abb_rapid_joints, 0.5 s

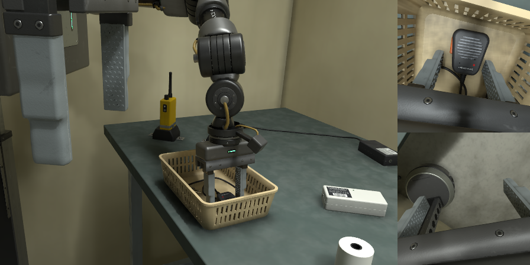R joints -16 127 18 115 -72 30 131, 396 -490 309, 0 0 -100, 0 -100 0, 110. L joints 92 -13 -119 75 -56 5 -58, 506 -87 24, 7 -10 -99, -85 -52 -1, 58. Torso joints 770. Base. Camera 496 -737 387, -7 94 -33, 99 9 4
T_ROB_R: MoveAbsJ [-16.0,126.6,17.9,115.4,-71.9,30.4,131.4], vmax, fine, tool0;
T_ROB_R: g_MoveTo 110.0;
T_ROB_L: MoveAbsJ [91.7,-13.4,-119.1,74.8,-56.0,5.0,-57.7], vmax, fine, tool0;
T_ROB_L: g_MoveTo 57.8;
Set_torso [769.6];
Set_base [0.0,0.0,0.0];

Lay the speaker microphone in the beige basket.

T_ROB_R: MoveAbsJ [-16.0,126.6,17.9,115.5,-71.9,30.4,131.5], vmax, fine, tool0;
T_ROB_L: MoveAbsJ [94.8,-12.1,-116.9,78.3,-57.8,5.8,-56.0], vmax, fine, tool0;
